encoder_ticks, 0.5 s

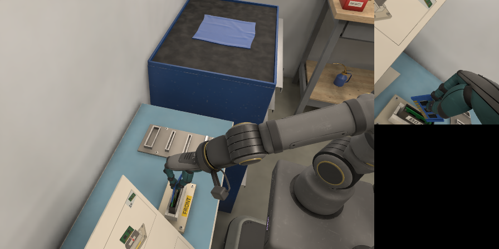R joints 34 -18 60 124 -9 27 44, 428 184 122, 10 9 -99, 99 -9 9, 0, tips 13 32 104, 18 41 105, 3 43 105. Torso joints 467. Camera 324 492 662, 18 -67 -72, -95 -31 4
2433,1848,2734,3456,1948,2355,2548,0,13,32,104,18,41,105,3,43,105,467

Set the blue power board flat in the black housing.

2692,1738,3068,3371,1794,2491,2641,0,18,59,91,15,22,96,4,36,101,467
